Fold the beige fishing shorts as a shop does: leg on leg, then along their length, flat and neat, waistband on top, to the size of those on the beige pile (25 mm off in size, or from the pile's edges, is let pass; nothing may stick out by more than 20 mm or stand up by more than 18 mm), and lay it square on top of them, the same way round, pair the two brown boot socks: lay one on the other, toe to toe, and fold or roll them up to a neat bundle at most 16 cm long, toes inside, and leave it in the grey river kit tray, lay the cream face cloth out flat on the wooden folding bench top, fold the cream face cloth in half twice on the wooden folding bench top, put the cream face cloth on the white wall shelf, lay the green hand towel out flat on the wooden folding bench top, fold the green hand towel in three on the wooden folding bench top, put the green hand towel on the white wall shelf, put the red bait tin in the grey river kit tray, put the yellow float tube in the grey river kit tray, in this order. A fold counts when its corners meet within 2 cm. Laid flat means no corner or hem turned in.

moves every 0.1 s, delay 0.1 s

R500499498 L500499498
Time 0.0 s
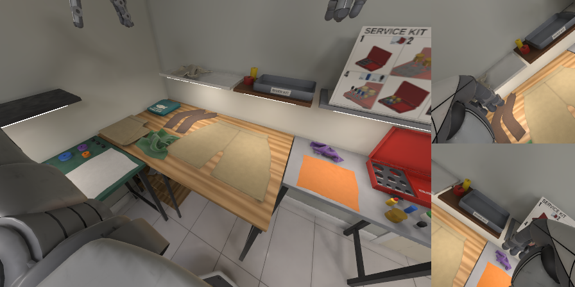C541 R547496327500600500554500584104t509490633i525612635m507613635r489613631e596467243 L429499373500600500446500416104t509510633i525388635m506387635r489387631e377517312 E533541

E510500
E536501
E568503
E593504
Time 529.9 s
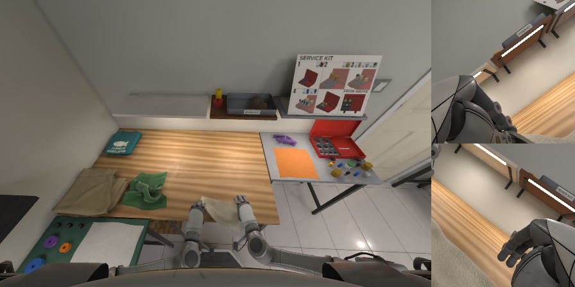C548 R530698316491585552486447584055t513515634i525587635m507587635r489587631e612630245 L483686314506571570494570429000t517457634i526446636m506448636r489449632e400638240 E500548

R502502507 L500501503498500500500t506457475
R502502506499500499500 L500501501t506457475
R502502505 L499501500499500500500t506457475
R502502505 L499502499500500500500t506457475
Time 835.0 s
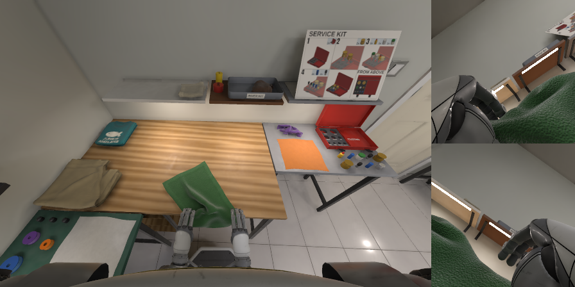C548 R522681298498537593499407537061t512512634i525589635m506590635r489590631e592640221 L472683301509538592497592462025t516467632i524428633m506424633r489418632e401637222 E500548

R500494497 L500492497t499498500m500501501r500508500
R500494497 L499493496t500497500i501499501m500501501r500505500
R500494497 L499493495t500497500r500503500e498497493
R500495497 L500494495r500502500
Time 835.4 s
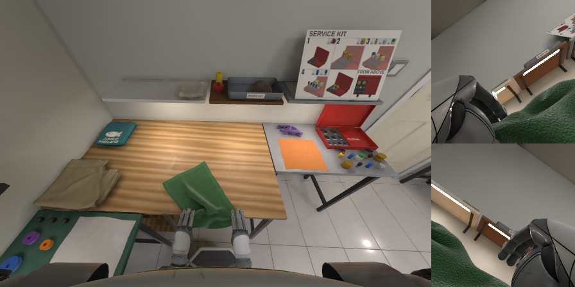C548 R522679297498538593499407538061t512512634i525589635m506590635r489590631e593639219 L472681300509538592497592462025t515469633i524429634m506426634r489429632e399636221 E500548

R500495498499500500500 L500494495499500500500m500501500r500502500
R500496498498500500500 L500494496t500501500r500502500
R500496498 L500494496499500500500m500501500
R500496498499500500500 L500494495498500500500t499506501i500495501m500496501r500491500
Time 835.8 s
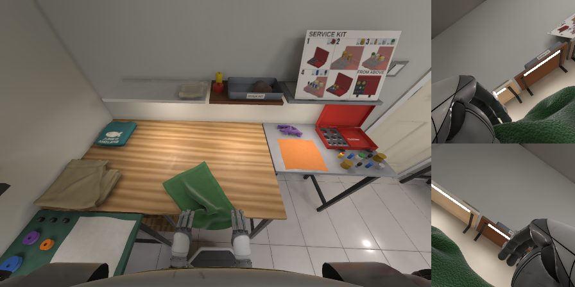C548 R521677296498539592499408539061t512512634i525589635m506590635r489590631e594638218 L471678298509539592497592461025t515470634i525429635m506427635r489432632e398635218 E500548

R500496498498500500500 L500494495t499509501i500491501m500493501r500489500
L500496496t498511500i500489500m500490500r500486500
Lt498511500i500489500m500489500r500488500
Lt498510500i500490500m500490500r500489500
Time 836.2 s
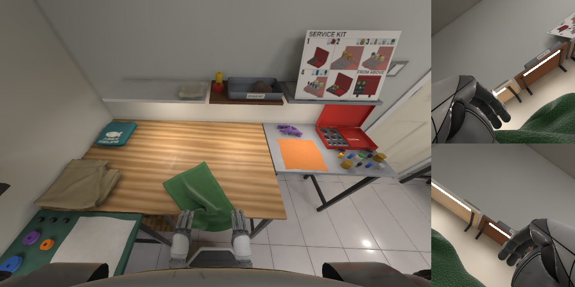C548 R521676296498541591499409541061t512512634i525589635m506590635r489590631e595638217 L471676297509541591497591459041t514478634i525420636m506420636r489421632e397634216 E500548

hold
hold
hold
hold
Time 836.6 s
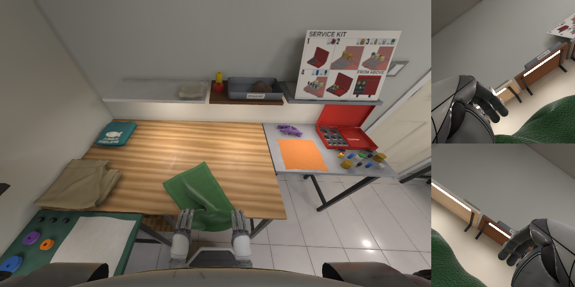C548 R521676296498541591499409541061t512512634i525589635m506590635r489590631e595638217 L471676296509541591497591459061t512488634i525410635m506411636r489410632e397634216 E500548

L500498498
R500499500499500500500 L500497497499500500500
R500498499 L500497496
R500498499499500500500 L500497496499500501500
R500498499499500500500 L500497496499500501500
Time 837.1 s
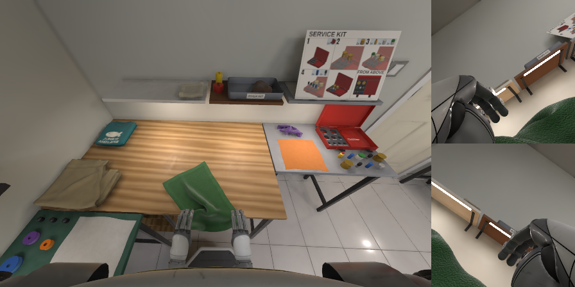C548 R521676296498542591499409542061t512512634i525589635m506590635r489590631e596638217 L471676295509542590497591459061t512488634i525410635m506411636r489410632e396634216 E500548

R500498500499500500500 L500498497499500500500
R500498500499500500500 L500498497499500500500
R500499500498500500500 L500497497499500500500
R500499499 L500497496499500500500
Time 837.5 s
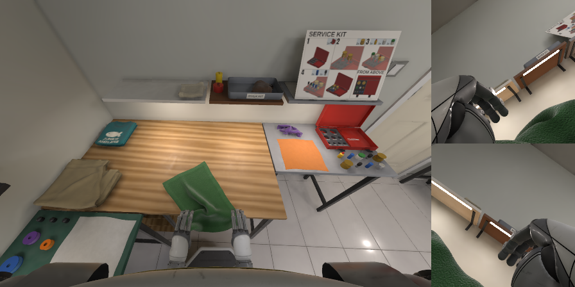C548 R521675296498543590499410543061t512512634i525589635m506590635r489590631e596637216 L471675294509543590496590457061t512488634i525410635m506411636r489410632e395633214 E500548

R500498499 L500497496499500500500
R500498499499500500500 L500497497499500500500
L500497497499500501500
R500499500
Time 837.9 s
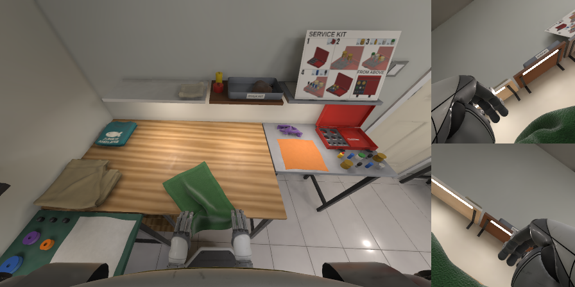C548 R521675295498545589499411545061t512512634i525589635m506590635r489590631e597637215 L471674293509545589496589455061t512488634i525410635m506411636r489410632e394632213 E500548

hold
hold
hold
hold
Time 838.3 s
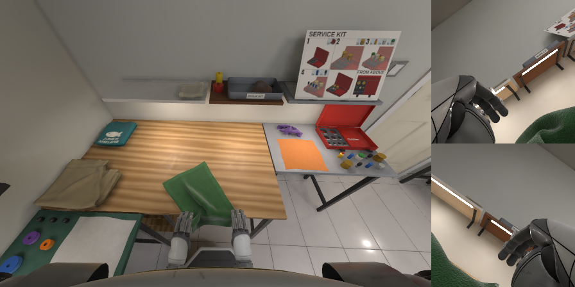C548 R521675295498545589499411545061t512512634i525589635m506590635r489590631e597637215 L471673292508545589495589455061t512488634i525410635m506411636r489410632e394632212 E500548

hold
R502501499i500501500 L498501499
R503502498501500500500t499496500i500504500m500504500r500504500 L497503497501500499500t500503500i500497500m500497500r500496500
R503503497502500500500t499493500i500508500m500507500r500507500 L496504497502500499500t499507500i500493500m500493500r500493500
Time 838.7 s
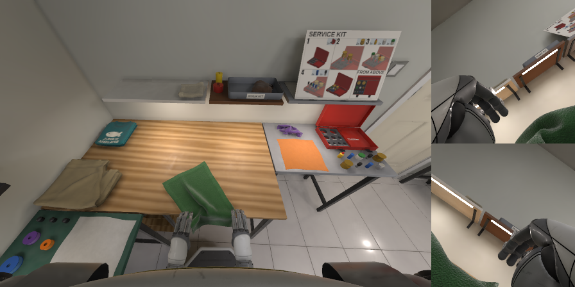C548 R522675295498545589499411545062t512512634i525590635m506590635r489590631e597637215 L471674292508545589495589455061t512488634i525410635m506411636r489410632e394632212 E500548

R503503497502500500500t499492500i500508500m500508500r500508500 L496504497502500500500t499508500i500492500m500491500r500491500
R503503497 L496504497
R503503497501500500500 L496504497501500500500
R502504495502500500500 L497504495502500500500i500499500
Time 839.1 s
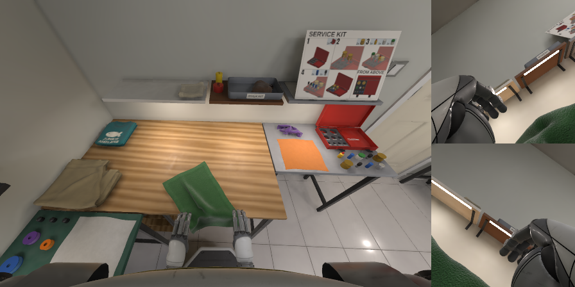C548 R523676294498543590499410543078t511504634i525598635m507598635r489599631e597637215 L469676291509543590496590457078t511496634i525402636m507402636r488401632e394632213 E500548

R500504494502500500500 L498505493502500500500
R499504493 L499506492
R499504492501500500500 L499506491501500500500
R500505492502500500500 L499506491502500500500
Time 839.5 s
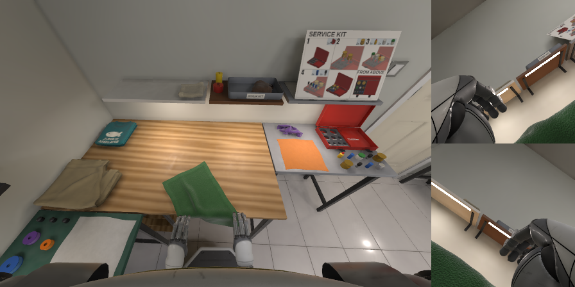C548 R523678291498541591499409541079t511504634i525598635m507598635r489599631e596637215 L468678287509541591496591460079t511497634i525402636m506401636r488400632e395632212 E500548

R499505493 L499505492
R498506494501500500500 L501507494501500500500
R498507495 L503508496
R497507495501500500500 L503509497
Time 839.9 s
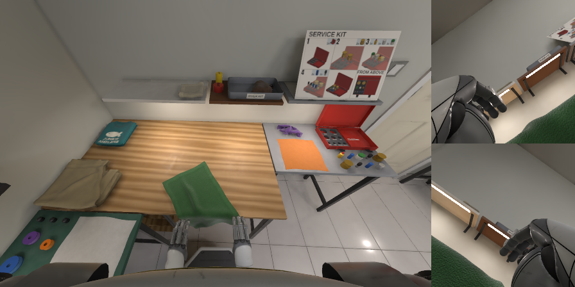C548 R522681289498539592499408539079t511504634i525598635m507598635r489599631e594638215 L468681285509539592496592462079t511497634i525402636m507401636r488400632e396632212 E500548

R496506496 L503509498501500500500
R496506496 L503508498
R497506496501500500500 L503508498
R499504497 L502505498
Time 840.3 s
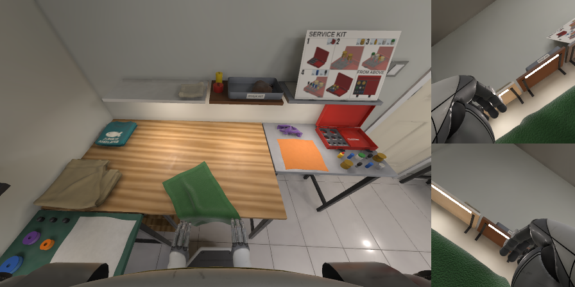C548 R521683287498538593499407538079t511504634i525598635m507598635r489599631e591639215 L469684284509537592496593463079t511497634i525402636m507401636r488400632e399634212 E500548

hold
R500500500
hold
hold
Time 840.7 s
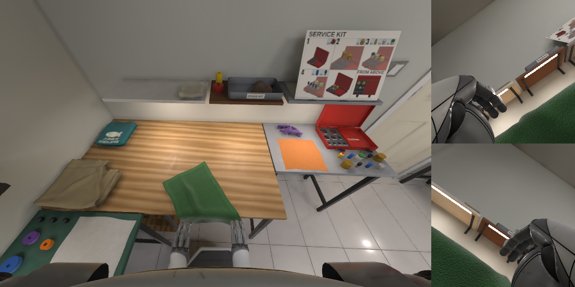C548 R521684286497537593499407537079t511504634i525598635m507598635r489599631e590639215 L469685284509538592496593463079t511497634i525402636m507401636r488400632e400635212 E500548

hold
hold
hold
hold
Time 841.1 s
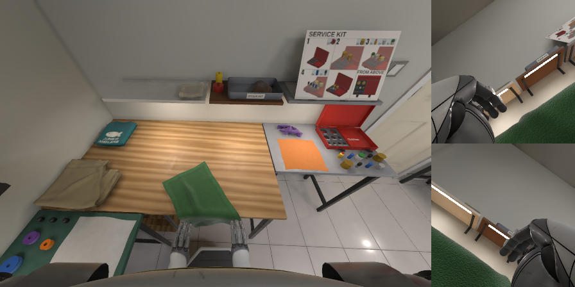C548 R521684286498537593499407537079t511504634i525598635m507598635r489599631e590639215 L469685284509538592496593463079t511497634i525402636m507401636r488400632e400635212 E500548

hold
hold
hold
hold
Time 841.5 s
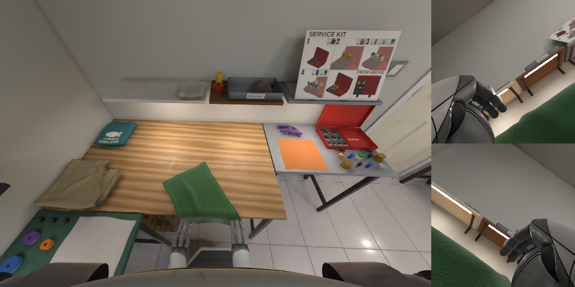C548 R521684286498537593499407537079t511504634i525598635m507598635r489599631e590639215 L469685284509538592496593463079t511497634i525402636m506401636r488400632e400635212 E500548

hold
hold
hold
hold
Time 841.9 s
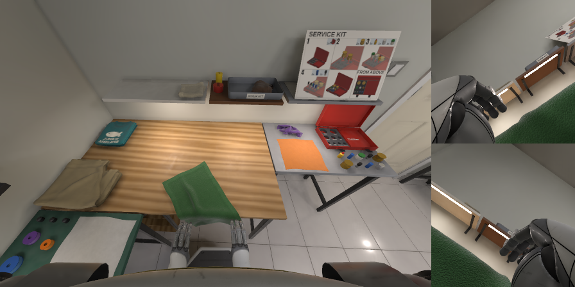C548 R521684286498537593499407537079t511504634i525598635m507598635r489599631e590639215 L469685284509538592496593463079t511497634i525402636m506401636r488400632e400635212 E500548

hold
hold
R501493497498500500500t500502500i500497500m500498500r500498500 L499493499499500500500i500502500m500502500r500501500
R501485494496500500500t501505500i500494500m500494500r500494500 L498484497497500500500t501497500i500505500m500506500r500505500
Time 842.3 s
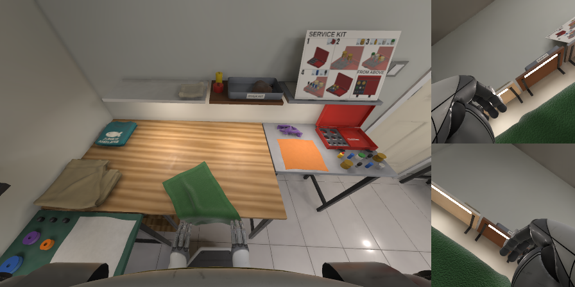C548 R521683286498538592499408538078t511504634i525598635m507598635r489599631e591639214 L469684283509538592496592462079t511497634i525402636m507401636r488401632e399634212 E500548

R502478492494500500500t501508500i500491500m500491500r500491500 L496476496494500500500t501493500i500508500m500509500r500508500
R502473492493500500500t502510500i500490500m500489500r500489500 L495470496492500501500t502491500i500510500m500510500r500510500
R501472495492500500500t502510500i500489500m500489500r500489500 L494470498492500501500t502491500i500511500m500511500r500511500
R500474498492500500500t502510500i500490500m500489500r500490500 L493473500492500501500t501491500i500511500m500511500r500511500
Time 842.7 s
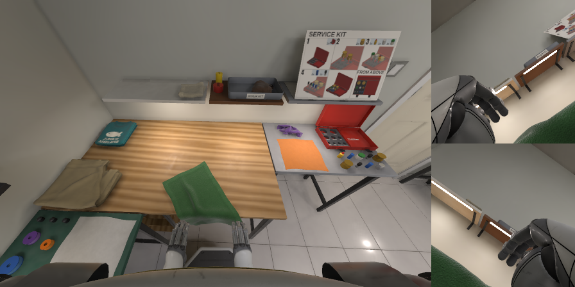C548 R521675283498547588499412547059t512513634i525587635m506587635r489588631e597635209 L468675282508547588495588453061t512489634i525412636m506412636r489410632e393629208 E500548

R499478502492499500500t501508500i500495500m500495500r500495500 L491477503493500500500t502491500i500505500m500506500r500505500
R499480506492497499500t500503500i500497500m500497500r500496500 L490481505493500500500t501492500i500504500m500504500r500505499
R496481513492497499500t500503500m500499500r500498500 L489483511492500501500t500491499i499507499m500504499
R494482520492497499500t500507498i500494499m500497499 L488484516492499501500t500501500i500502500m500501500r500502500
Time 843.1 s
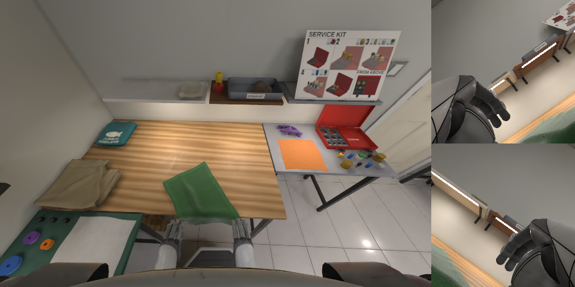C548 R521666285496558581496419558043t514521634i525580635m506580635r489580631e602631205 L464666284508558581495582443042t514479634i525420636m506420636r489419631e385623205 E500548

R491482527492496499500t500501500i500499500m500499500 L487484521492499501500t500500499r500501500
R489483532492495500500t500504500i500498500m500499500 L486485524492500501500t500501500m500499500
R487484537492496500500t500498501i500502501m500501501 L485486527492500500500
R486485540492496499500 L485488529492499500500
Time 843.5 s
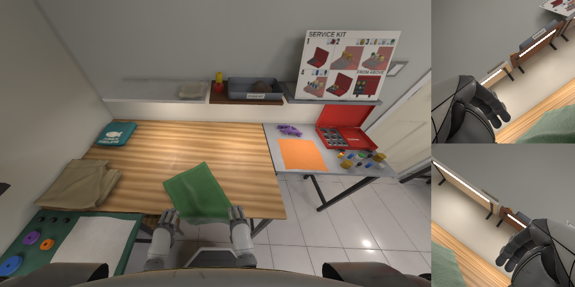C548 R516659296493568573492427567036t514525634i525577635m506578635r489579631e602632207 L458660293507568573494573432040t514477634i525421636m506421635r489421631e378618205 E500548

R485487541492496499500 L486490530492499501500
R485489541492496499500 L486491530492499501500
R485491540492496499500t500499500e480514531 L487493529492499501500
R485493538492496499500e482513537 L488495527492500501500
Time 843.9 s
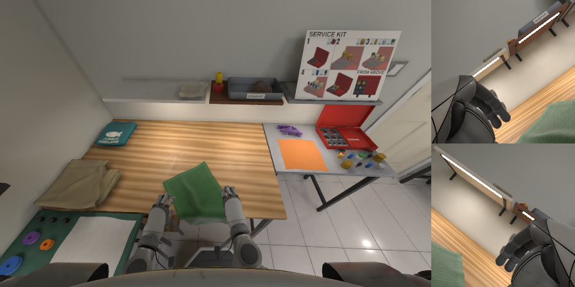C548 R510655313490577563487436576039t514524634i525578636m506579636r489579631e594638215 L452657305506577564494564424039t514477634i525421636m506421635r489421631e375616210 E500548

R486497535493497499500e483511537 L489497525493499501500
R485500533495498499500e483508536 L490499523494499501500
R484502532496498499500e484506536 L491501523496499501500
R483503533496497499500e484505537 L491502523496499501500
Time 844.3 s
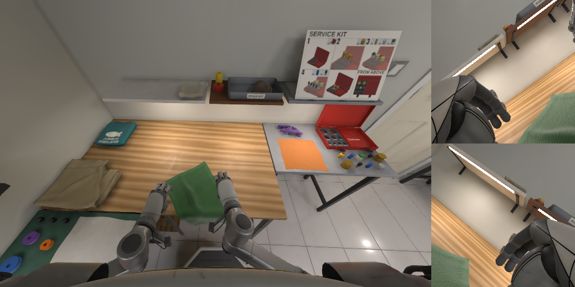C548 R503654327488582555482443580039t514523634i525578636m506579636r489579631e587643230 L447657315504583556494556417039t514477634i525421636m506421635r489421631e372616217 E500548

R483505534496497499500e483503538 L491503523496499500500
R482506535497498499500e483501538 L491504523496499500500
R481507535497498500500 L491506523496499501500
R481508534496498500500 L491507522496499501500
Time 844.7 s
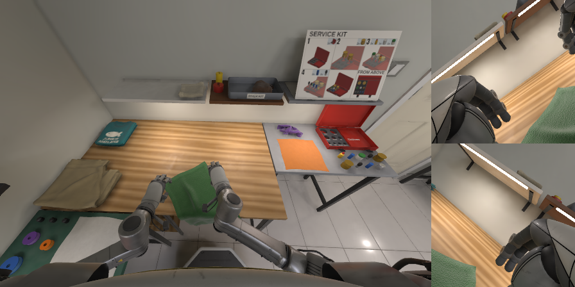C548 R495657342488585550478448583039t514523634i525578636m506579636r489579631e580644246 L443659325504586550495551414039t514477634i525421636m506421635r489421631e370615225 E500548

R483509532496498499500 L492506521496499500500
R483509531497497499500 L493507520496500500500
R483510529497497499500e486493532 L494507519496500501500
R485510527497498499500e487492531 L494508518496499501500
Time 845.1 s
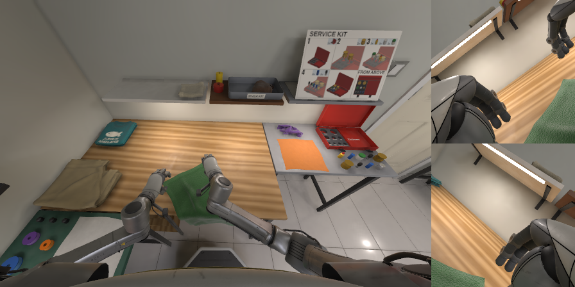C548 R487662356487588545474453584040t514523634i525578636m506579636r489579631e572643260 L439663334503589545495545411039t514477634i525421636m506421635r489421631e370615233 E500548

R487510524496498500500 L495508516496499500500
R489510521496497500500 L497508514496499500500
R492509517 L498507511496499501500
R494509514498499500500 L498507509497500501500
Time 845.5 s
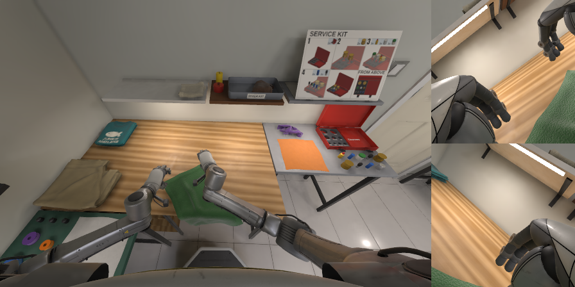C548 R481667366487591540471458586040t514523634i525578636m506579636r489579631e567639271 L437667341502592539496539408039t514477634i525421636m506421635r489421631e370615240 E500548

R495509511499499500500 L498508508e500500510
R496509509 L498509507e502501507
R496509508 L499509505
R497509506500500500500 L500509504
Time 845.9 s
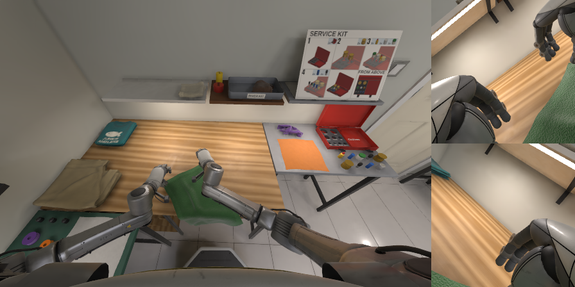C548 R479671371487591538470459586040t514523634i525578636m506579636r489579631e563638275 L436671344502593537496537407039t514477634i525421636m506421635r489421631e371616244 E500548

R499507504 L500507503
R500504502 L500505502
R501502500
L501500499
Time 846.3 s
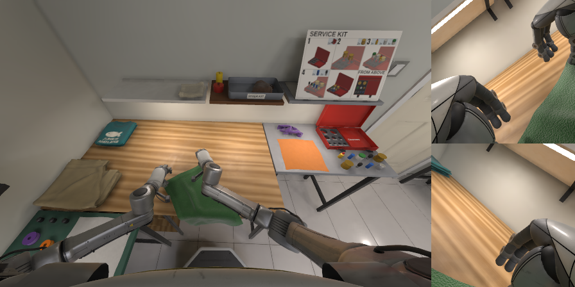C548 R478674373487591538470460586040t514523634i525578636m506579636r489579631e561638276 L436674346502593537496537407039t514477634i525421636m506421635r489421631e372617244 E500548

hold
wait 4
R501498499 L502498499
hold
hold
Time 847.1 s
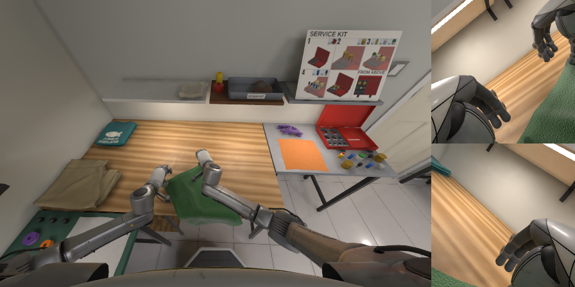C548 R478674373487591538470460586040t514523634i525578636m506579636r489579631e561638276 L436674346502593537496538407039t514477634i525421636m506421635r489421631e372617244 E500548

R501499499
hold
L501500499
R501500499
R501501499 L501501499
R501502499 L500502499
R501503499 L500503499
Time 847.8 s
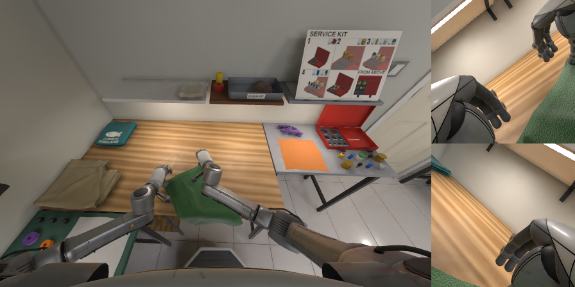C548 R478674373487591538470459586040t514523634i525578636m506579636r489579631e561638276 L436674346502593537496538407039t514477634i525421636m506421635r489421631e373618244 E500548

R501503499 L501502499
R501502499 L501502499
R501502499 L501502499
R501502500
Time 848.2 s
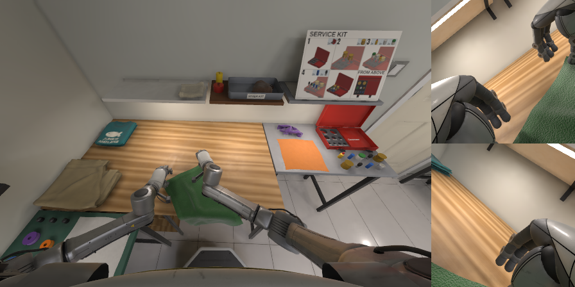C548 R478675373487591538470460586038t514524634i525578636m506579636r489579631e561638276 L436676346502593537496538407039t514476634i525421636m506421635r489421631e373618244 E500548

hold
R500502500t500497501 L501501500t500502501
hold
Lt499503501
R502502500t499496501 L502501501
R505502500 L504501502
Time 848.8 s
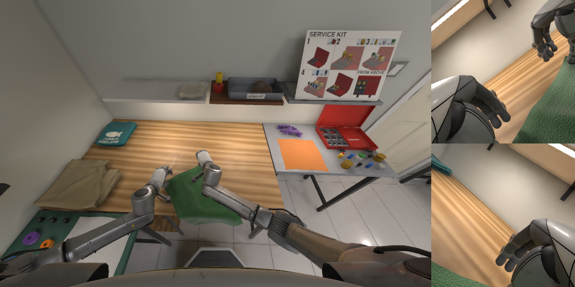C548 R478676373487592538470460586038t514525634i525578636m506579636r489579631e560638276 L436676346502593537496537407038t514476634i525421636m506421635r489421631e373618244 E500548

R510502501501501500500t499495501 L506501504t499504500
R514502502501502500500 L509501507
R516502502t499493500 L511501508500501500500
R517502502e512500500 L512502508e506504512
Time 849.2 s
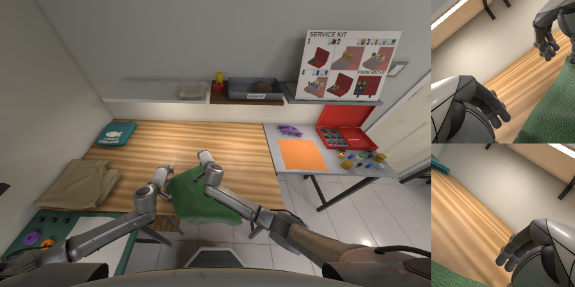C548 R481675373487591539471459586037t514526634i525578636m506579636r489579631e562638275 L438676348502593537496537407039t514477634i525421636m506421635r489421631e375619246 E500548

R516501501501502500500t499492500e511500500 L511502508
R515501501t499492501e509501498 L511501509
R515502502t499492501 L511501509501501500500
R516502502500501500500 L511501509
